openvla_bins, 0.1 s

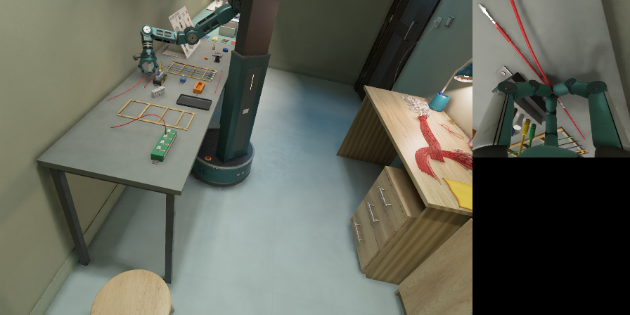R -541 -514 1754, -17 77 62, -34 -63 69, 5, tips 0 -9 137, 11 6 137, -10 6 136. Base. Camera 1620, 16 -77 -62

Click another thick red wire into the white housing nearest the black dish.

128 125 126 128 128 128 0 128 128 128 128 128 128 128 128 128 128 128 128
